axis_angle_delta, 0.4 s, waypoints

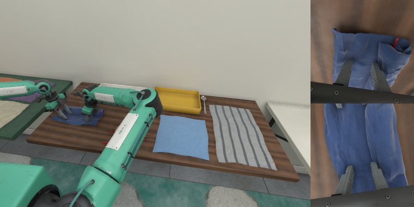R 635 4 17, 6 32 -94, 100 -4 5, 35. L 643 144 16, 1 -33 -94, 99 -9 4, 38. Base. Camera -41 -431 698, 78 4 -62, 9 -100 4

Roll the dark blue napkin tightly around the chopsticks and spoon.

right position: -0.2 0.0 -0.1; rotation: -0.40 0.91 -0.05 0.4; gripper: 4.5
left position: -0.3 0.0 -0.1; rotation: 0.42 0.91 0.02 0.4; gripper: 4.8
